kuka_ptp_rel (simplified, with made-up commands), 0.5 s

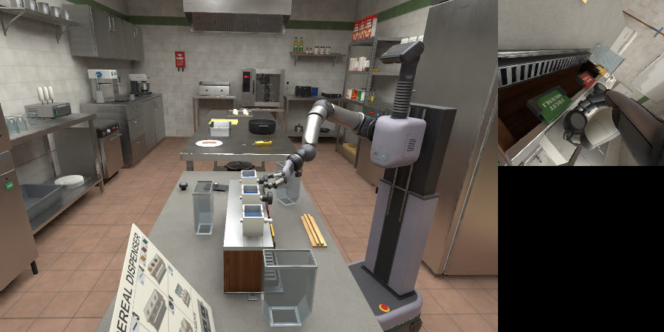R joints 113 6 44 76 -151 -31 28, 702 34 177, 86 -38 -33, 34 92 -17, 33, tips 12 15 104, 19 59 105, 4 61 105, -8 36 47. Torso joints 733. Base. Camera 1129 875 563, -37 -87 -33, -92 38 2

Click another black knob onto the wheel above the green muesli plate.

PTP_REL {A1 1.02, A2 0.56, A3 0.55, A4 3.47, A5 -0.71, A6 -2.44, A7 0.96}
GRIP(18.3)
